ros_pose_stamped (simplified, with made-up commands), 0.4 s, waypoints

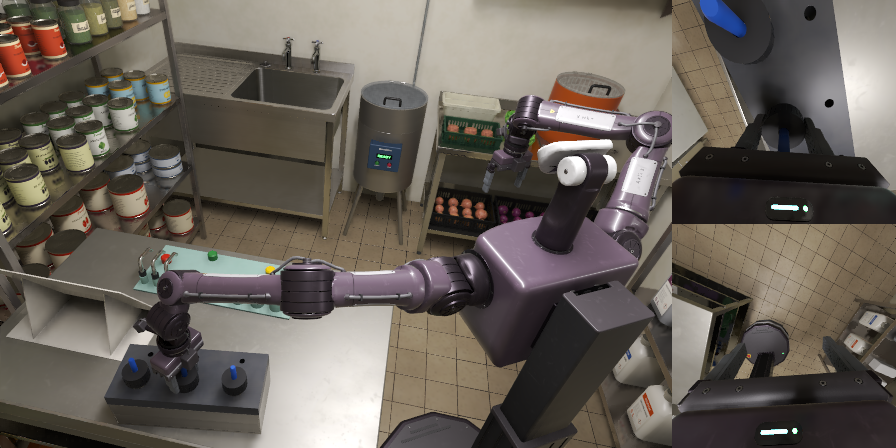R 484 -241 354, 0 0 -100, 0 -100 0, 110. L 202 771 161, -1 0 -100, 70 -72 -1, 55. Base. Camera -438 666 1109, 72 -28 -63, -31 -95 6
right_pose: {position: {x: 0.4841, y: -0.2414, z: 0.3538}, orientation: {x: 1.000, y: 0.000, z: -0.001, w: 0.000}}
right_gripper: {position: 0.1100}
left_pose: {position: {x: 0.2020, y: 0.7714, z: 0.1612}, orientation: {x: -0.927, y: -0.376, z: 0.002, w: 0.003}}
left_gripper: {position: 0.0552}
base: {forward: 0.0000, left: 0.0000, turn_left: 0.000}

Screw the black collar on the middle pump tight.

right_pose: {position: {x: 0.4839, y: -0.2412, z: 0.3538}, orientation: {x: 1.000, y: 0.000, z: -0.001, w: 0.000}}
left_pose: {position: {x: 0.2004, y: 0.7720, z: 0.1611}, orientation: {x: -0.999, y: 0.054, z: 0.000, w: 0.001}}
left_gripper: {position: 0.0500}
base: {forward: 0.0001, left: -0.0001, turn_left: 0.000}
